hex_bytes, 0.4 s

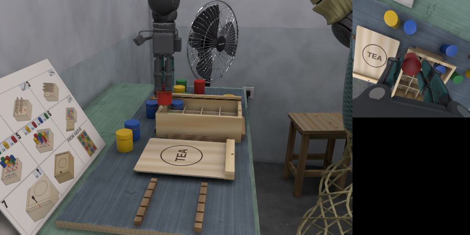R -36 280 952, -1 100 -1, 9 1 100, 43. Base. Camera 469, 0 38 92, 100 1 0

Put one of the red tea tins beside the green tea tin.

72EB2E8697F47F58A6B2C800800800
